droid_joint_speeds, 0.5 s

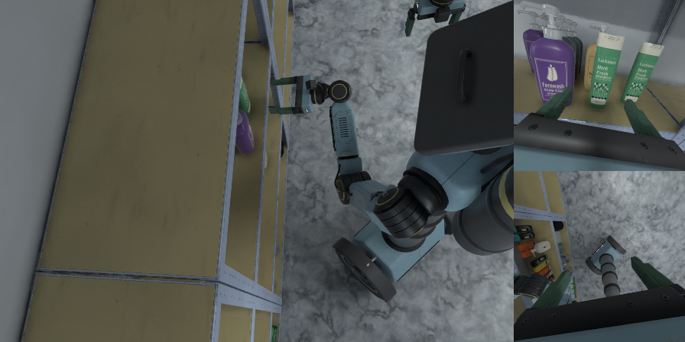R joints 126 54 -100 122 -61 96 -79, 331 -222 802, 0 0 -100, -56 -83 0, 110. L joints 25 -4 -32 93 113 86 59, 556 183 639, 70 69 -16, 69 -72 -5, 94. Torso joints 449. Camera -29 548 1889, 33 -12 -94, -65 -75 -13

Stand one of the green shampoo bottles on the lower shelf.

[0.00, 0.00, 0.00, 0.00, 0.00, 0.00, 0.00, 0.00, 0.11, -0.12, 0.07, -0.12, -0.01, 0.08, 0.04, 0.17, 0.000]
